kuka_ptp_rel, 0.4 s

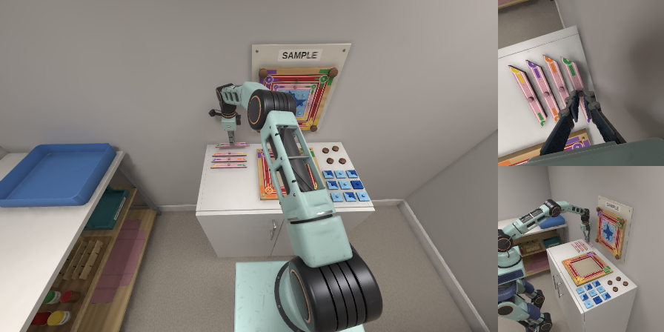R joints -11 68 18 50 -21 59 -61, 699 207 861, 11 0 -99, 99 -3 11, 11. Torso joints 378. Base. Camera -4 133 1509, 63 -1 -77, -2 -100 0

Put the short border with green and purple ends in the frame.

PTP_REL {A1 0.47, A2 -6.14, A3 -5.17, A4 8.65, A5 3.66, A6 -2.23, A7 20.44}
GRIP(0.0)
